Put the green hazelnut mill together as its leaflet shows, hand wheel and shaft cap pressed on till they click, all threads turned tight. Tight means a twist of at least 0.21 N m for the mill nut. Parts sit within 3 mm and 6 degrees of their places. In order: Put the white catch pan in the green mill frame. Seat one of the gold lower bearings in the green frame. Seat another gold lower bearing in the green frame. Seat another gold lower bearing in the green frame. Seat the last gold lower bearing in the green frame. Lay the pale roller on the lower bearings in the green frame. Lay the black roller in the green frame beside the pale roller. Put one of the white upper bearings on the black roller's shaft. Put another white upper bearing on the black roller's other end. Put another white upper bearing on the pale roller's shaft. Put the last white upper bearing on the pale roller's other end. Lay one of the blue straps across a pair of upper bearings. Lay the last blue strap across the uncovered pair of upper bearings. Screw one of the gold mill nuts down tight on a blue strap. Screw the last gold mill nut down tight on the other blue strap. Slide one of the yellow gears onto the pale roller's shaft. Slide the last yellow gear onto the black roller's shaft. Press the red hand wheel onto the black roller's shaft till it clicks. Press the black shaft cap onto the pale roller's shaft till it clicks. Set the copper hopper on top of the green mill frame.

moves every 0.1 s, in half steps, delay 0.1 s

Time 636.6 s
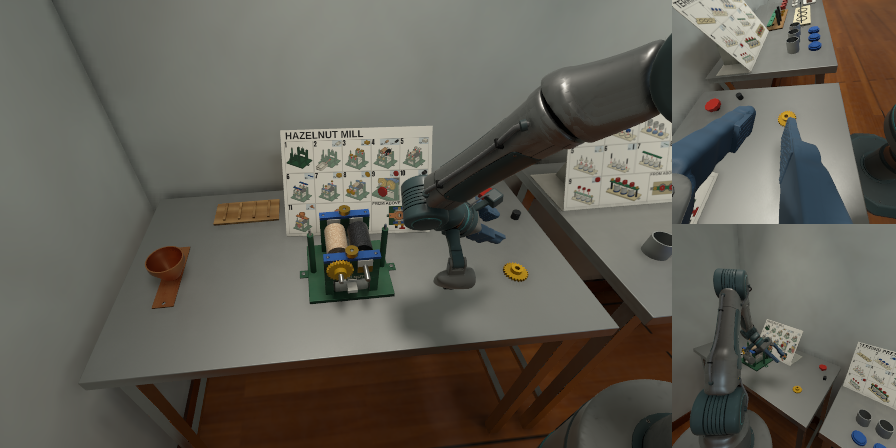C542 R585632387574562526495544411036e581521325

R536520490535572531500
R533520492535572528500
R530520495535574525500
R529518496534574523500
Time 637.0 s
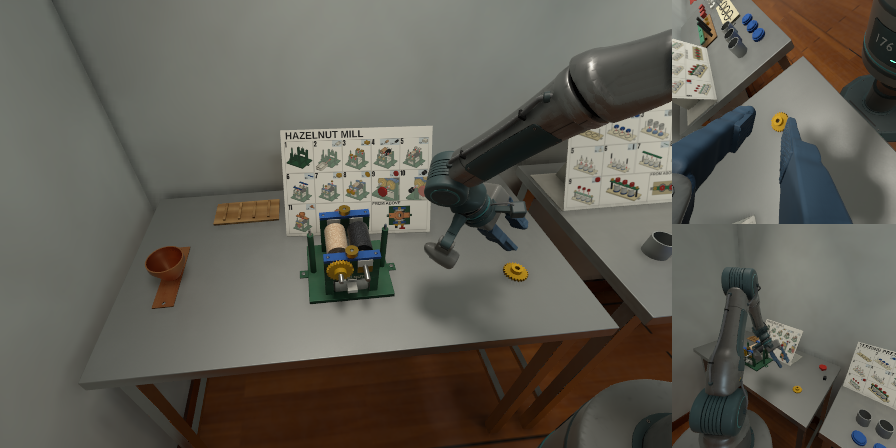C542 R593637385567574506443557441036e588520329

R524518500534574521500
R524518503533576519500
R521518506531578518500
R521518508531578518500
